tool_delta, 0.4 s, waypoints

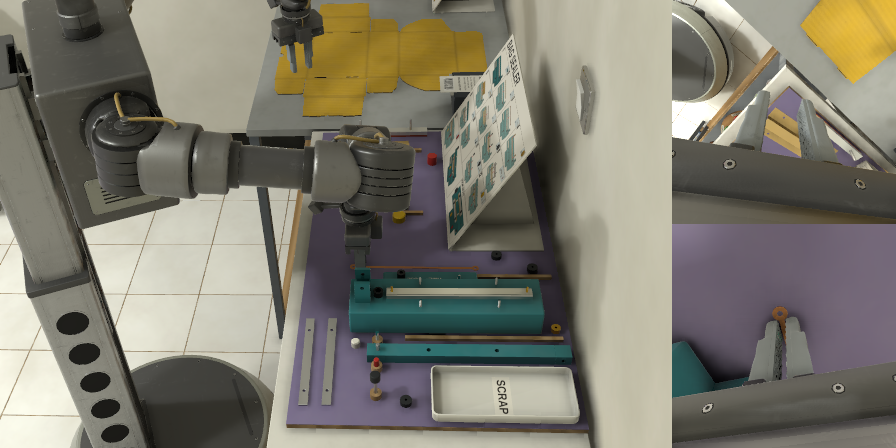R -14 1149 1214, 0 100 0, 8 0 100, 6. L -138 987 1732, 0 100 0, 90 0 44, 28. Base. Camera 1973, -4 65 76, 100 6 0

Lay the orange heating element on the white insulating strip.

R633499501500500500502 L500500500
